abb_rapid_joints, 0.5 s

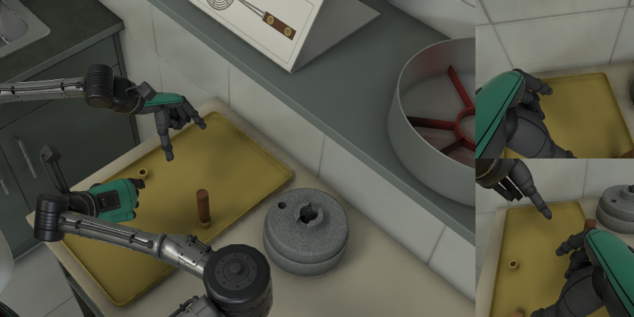R joints 103 22 -94 129 42 -98 155, 434 59 142, 37 48 -79, 80 -60 0, 56, tips 15 -2 124, 15 96 126, 7 43 74, -10 40 66, -21 39 59. L joints 97 39 -84 94 72 -55 70, 612 29 152, -4 -49 -87, -100 -1 5, 65, tips 15 8 124, 15 -101 125, 7 -44 74, -10 -40 66, -22 -39 60. Torso joints 218. Base. Camera 5 -545 1100, 51 37 -77, 58 -81 -1
T_ROB_R: MoveAbsJ [103.1,22.1,-94.1,128.7,42.2,-98.4,154.6], vmax, fine, tool0;
T_ROB_R: g_MoveTo 56.5;
T_ROB_R: Set_thumb [15.2,-1.9,124.5];
T_ROB_R: Set_index [14.9,96.0,125.6];
T_ROB_R: Set_middle [6.7,43.2,73.7];
T_ROB_R: Set_ring [-9.8,40.2,66.2];
T_ROB_R: Set_little [-21.2,38.6,59.2];
T_ROB_L: MoveAbsJ [97.2,39.5,-83.7,93.8,72.0,-54.6,70.5], vmax, fine, tool0;
T_ROB_L: g_MoveTo 64.8;
T_ROB_L: Set_thumb [15.1,7.5,124.2];
T_ROB_L: Set_index [15.0,-101.0,125.2];
T_ROB_L: Set_middle [6.6,-43.6,73.8];
T_ROB_L: Set_ring [-9.8,-40.3,66.0];
T_ROB_L: Set_little [-21.6,-39.3,60.0];
Set_torso [217.9];
Set_base [0.0,0.0,0.0];

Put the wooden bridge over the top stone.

T_ROB_R: MoveAbsJ [96.4,3.7,-100.1,117.6,36.9,-104.3,165.7], vmax, fine, tool0;
T_ROB_R: g_MoveTo 56.0;
T_ROB_R: Set_thumb [15.1,-1.9,124.5];
T_ROB_R: Set_index [15.1,95.1,125.0];
T_ROB_R: Set_middle [6.7,43.2,73.8];
T_ROB_R: Set_ring [-9.8,40.1,66.5];
T_ROB_R: Set_little [-21.0,38.6,59.4];
T_ROB_L: MoveAbsJ [97.2,39.4,-83.8,93.8,71.9,-54.5,70.5], vmax, fine, tool0;
T_ROB_L: Set_thumb [15.6,8.4,124.6];
T_ROB_L: Set_index [15.7,-101.6,125.7];
T_ROB_L: Set_middle [6.6,-43.9,73.0];
T_ROB_L: Set_ring [-9.8,-40.3,66.1];
T_ROB_L: Set_little [-21.4,-39.3,60.0];
